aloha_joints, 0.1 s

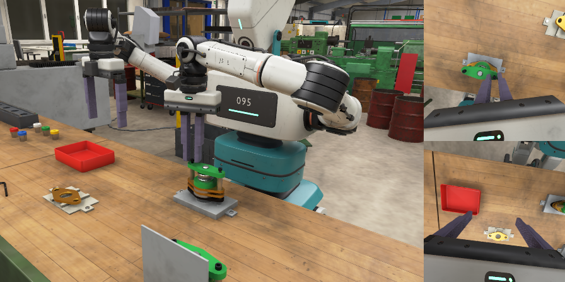R joints 136 55 -108 102 -61 105 -134, 400 -291 177, 0 0 -100, 1 100 0, 128. L joints 110 11 -81 99 112 -99 -69, 349 -16 119, 0 0 -100, 34 -94 0, 19. Torso joints 251. Base. Camera 934 496 418, -75 -58 -32, -62 79 2
[1.922, 0.190, -1.417, 1.729, 1.955, -1.720, -1.196, 0.15, 2.371, 0.966, -1.885, 1.772, -1.064, 1.833, -2.331, 1.00, 0.251, 0.000, 0.000, 0.000]

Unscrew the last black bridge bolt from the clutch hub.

[1.882, 0.182, -1.375, 1.733, 1.920, -1.757, -1.592, 0.15, 2.370, 0.967, -1.885, 1.772, -1.064, 1.832, -2.331, 1.00, 0.252, 0.000, 0.000, 0.000]
